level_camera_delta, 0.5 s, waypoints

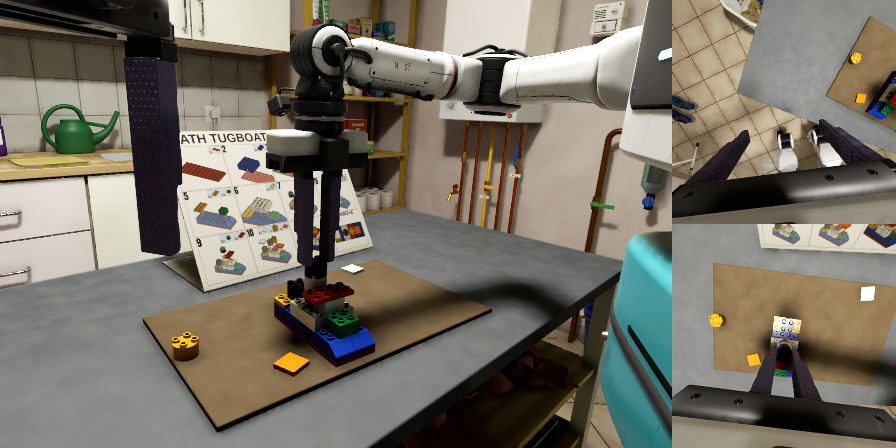R -22 195 565, -1 100 1, 81 0 58, 25. L -134 84 205, 0 100 0, 32 0 95, 128. Base. Camera 318, 1 26 97, 100 -3 0

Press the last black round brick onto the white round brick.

R501499499499500499515 L499500501500500500500 B500500500
